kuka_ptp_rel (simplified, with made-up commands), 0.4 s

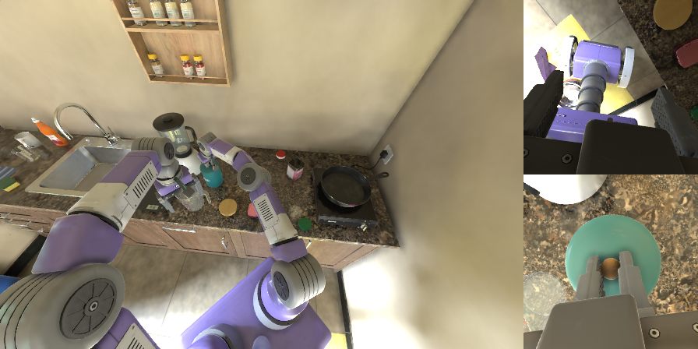R joints 15 68 37 40 122 -60 -171, 718 -227 164, 39 2 -92, 6 -100 0, 20. L joints -39 32 -4 80 -14 80 39, 427 -38 360, 0 0 -100, 0 -100 0, 94. Torso joints 351. Camera 28 -47 874, 49 -39 -78, -63 -78 0

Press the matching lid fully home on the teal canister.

R: PTP_REL {A1 -0.31, A2 0.12, A3 0.10, A4 -0.81, A5 0.11, A6 -0.74, A7 -0.28}
R: GRIP(40.9)
L: PTP_REL {A1 0.01, A2 -0.03, A3 0.00, A4 0.08, A5 0.00, A6 -0.06, A7 0.00}
